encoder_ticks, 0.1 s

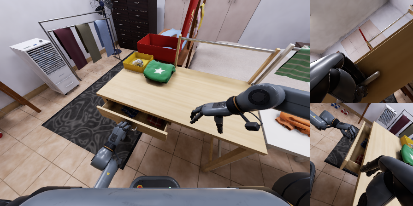R joints 118 119 -135 132 -71 47 145, 355 -224 889, -12 -7 -99, 54 83 -13, 96, tips 17 -13 122, 29 104 124, 6 107 125, -18 107 121. L joints -32 14 -17 102 -26 29 30, 439 164 696, 74 -36 -57, -53 23 -82, 0, tips 16 -39 122, 24 -52 122, 6 -55 122, -13 -55 121. Torso joints 560. Base. Head 0 50. Camera 128 1 1311, 64 0 -77, 0 -100 0
3387,3397,510,3555,1246,2583,3692,96,17,-13,122,29,104,124,6,107,125,-18,107,121,1680,2208,1854,3203,1752,2372,2387,0,16,-39,122,24,-52,122,6,-55,122,-13,-55,121,560,0,0,2048,2048,2617

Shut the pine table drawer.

3387,3399,510,3555,1245,2583,3691,96,17,-13,122,30,106,124,6,107,125,-18,107,121,1703,2204,1849,3198,1751,2357,2390,0,18,-53,117,24,-50,122,6,-56,122,-14,-56,121,561,0,0,2048,2048,2617
